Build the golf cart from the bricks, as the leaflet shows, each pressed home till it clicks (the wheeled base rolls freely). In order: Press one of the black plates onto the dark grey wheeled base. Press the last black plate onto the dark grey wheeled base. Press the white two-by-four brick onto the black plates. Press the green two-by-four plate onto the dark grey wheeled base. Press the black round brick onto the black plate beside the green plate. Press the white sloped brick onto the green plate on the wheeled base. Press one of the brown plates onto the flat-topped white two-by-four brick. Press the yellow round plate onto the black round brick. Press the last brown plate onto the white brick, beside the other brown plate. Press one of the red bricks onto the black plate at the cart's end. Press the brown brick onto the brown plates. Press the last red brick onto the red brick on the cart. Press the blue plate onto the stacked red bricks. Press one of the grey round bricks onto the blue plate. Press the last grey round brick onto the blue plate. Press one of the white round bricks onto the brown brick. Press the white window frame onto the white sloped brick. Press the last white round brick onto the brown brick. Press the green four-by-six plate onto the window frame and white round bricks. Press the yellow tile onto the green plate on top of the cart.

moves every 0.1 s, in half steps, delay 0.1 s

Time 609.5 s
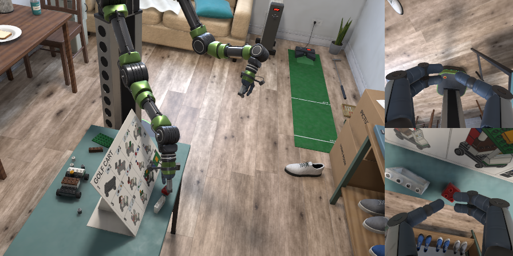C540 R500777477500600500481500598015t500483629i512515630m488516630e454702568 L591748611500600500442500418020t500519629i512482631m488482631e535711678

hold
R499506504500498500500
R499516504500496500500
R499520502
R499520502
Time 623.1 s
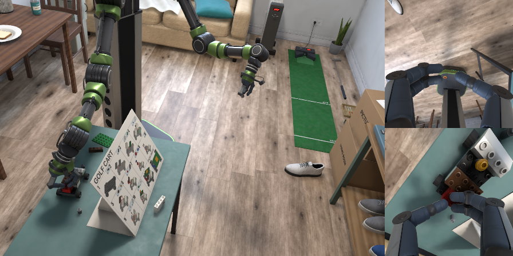C540 R400773465500600499576501564003t500490628i512510630m488510630e417704562 L591748611500600500442500418020t500519629i512482631m488482631e535711678

R499492502t500493504
R499486502t500493504
R499478504i500499500
R499468504t500499500
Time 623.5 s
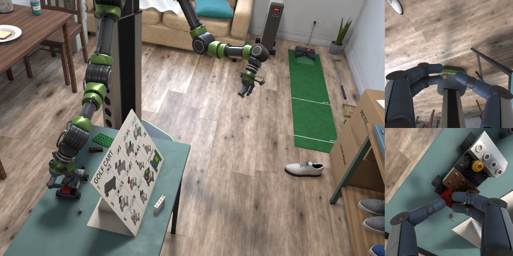C540 R400772464500600500576500565011t500484631i512514631m488512630e417704562 L591748611500600500442500418020t500519629i512482631m488482631e535711678

R499462502t500503498
R500466504t500504497
R501476503
Rt500502499
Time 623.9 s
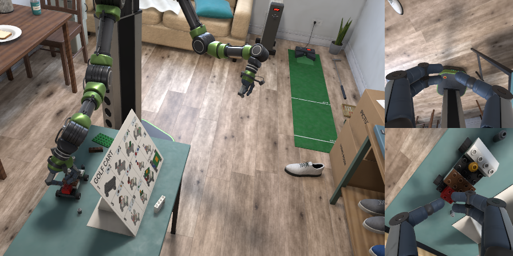C540 R400767464500600500576500565011t500485631i512512631m488512630e417705562 L591748611500600500442500418020t500519629i512482631m488482631e535711678

hold
hold
R512498524500496500500t500496500i500504500m500504500 L499490504
R530498552500490500500t500493500i500507500m500507500 L499484504
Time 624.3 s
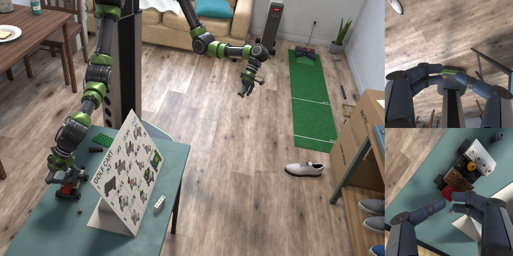C540 R400766464500600500576500565009t500486630i512512631m488512630e417705562 L591748611500600500442500418020t500519629i512482631m488482631e535711678

R553500586500480500500t500494500 L498484506
R569500612500472500500i500504500
R576500632503464499500 L500496504
R576500644503458499500
